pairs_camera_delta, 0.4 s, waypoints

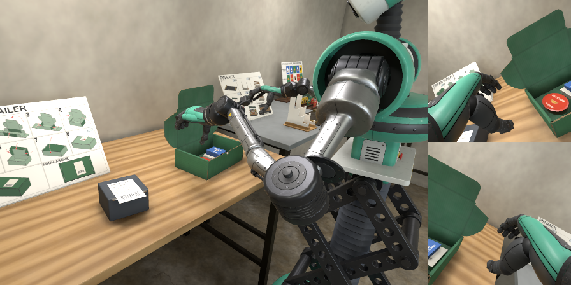R 183 -164 1287, -56 72 41, -66 -69 30, 63, tips 15 8 124, 21 86 126, 4 86 126, -13 87 122, -26 83 111. L -67 -33 947, -25 66 71, 68 64 -35, 71, tips 15 -4 125, 21 -90 126, 4 -90 126, -13 -91 122, -27 -87 110. Base. Camera 1308, 6 -93 -36

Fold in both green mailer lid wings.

R: position x=-34 y=-17 z=+16 rotation rx=-17.5 ry=-0.8 rz=+0.3 grip=-5 thumb thumb_x=+0 thumb_y=+4 thumb_z=+0 index index_x=+0 index_y=-2 index_z=+0 middle middle_x=+0 middle_y=-2 middle_z=-1 ring ring_x=+0 ring_y=-5 ring_z=+0 little little_x=-1 little_y=+2 little_z=-2 | L: position x=-42 y=-22 z=+17 rotation rx=+6.6 ry=+3.6 rz=-15.3 grip=-11 thumb thumb_x=-1 thumb_y=-6 thumb_z=+0 index index_x=+0 index_y=+5 index_z=+0 middle middle_x=+0 middle_y=+6 middle_z=+0 ring ring_x=+0 ring_y=+6 ring_z=+0 little little_x=+0 little_y=+3 little_z=+0 | base forward=+0 left=+0 turn_left=+0.0
